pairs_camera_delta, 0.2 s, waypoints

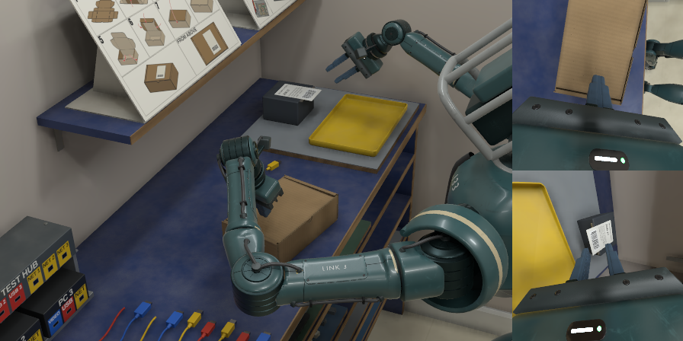R 213 -263 2072, -69 43 58, -62 -77 -17, 29. L 18 84 1632, 24 56 79, 79 36 -50, 0. Base. Camera 1851, -4 -85 -52

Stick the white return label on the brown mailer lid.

R: position x=+0 y=-13 z=+17 rotation rx=+0.3 ry=+4.6 rz=+0.9 | L: position x=+1 y=+0 z=+1 rotation rx=-0.2 ry=-0.2 rz=+0.1 | base forward=+0 left=+0 turn_left=+0.0
